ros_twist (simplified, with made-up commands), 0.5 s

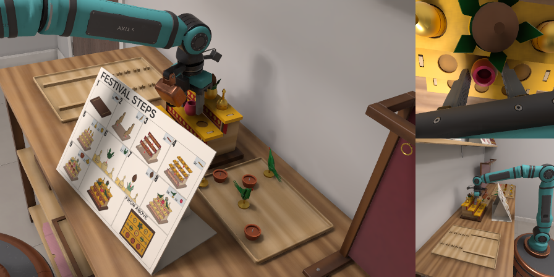R 696 251 891, 10 8 -99, 63 -77 1, 47. Base. Camera 457 -769 1543, 23 78 -59, 97 -21 10

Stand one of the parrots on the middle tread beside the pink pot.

twist: {linear: {x: 0.028, y: -0.024, z: 0.191}, angular: {x: -0.03, y: 0.01, z: 0.14}}
gripper: {position: 0.047}
cmd_vel: {linear: {x: 0.000, y: 0.000}, angular: {z: 0.000}}
